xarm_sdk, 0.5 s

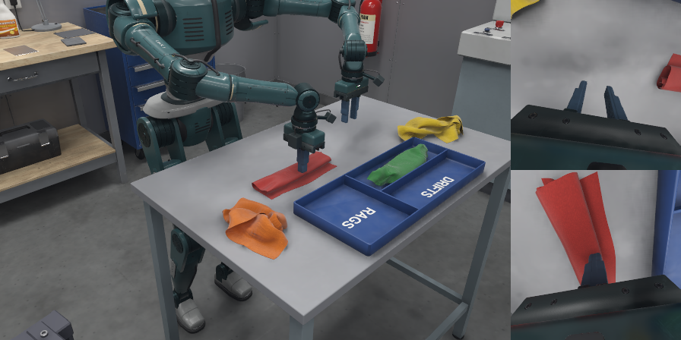R 504 8 31, -1 1 -100, 100 0 -1, 0. L 443 285 83, 1 0 -100, 1 -100 0, 34. Base. Camera 1268 -837 665, -65 57 -49, 67 75 -2
right.set_servo_cartesian([504.3, 7.9, 30.6, -179.3, -0.5, 89.9])
right.set_gripper_position(0)
left.set_servo_cartesian([442.6, 285.4, 82.6, 179.9, -0.6, 0.4])
left.set_gripper_position(260)
base.move(0.0, 0.0, 0.0)

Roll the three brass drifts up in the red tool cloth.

right.set_servo_cartesian([514.6, 7.7, 28.6, -179.3, -0.6, 89.9])
left.set_servo_cartesian([442.8, 285.5, 82.5, 179.9, -0.6, 0.4])
base.move(0.1, -0.1, 0.0)
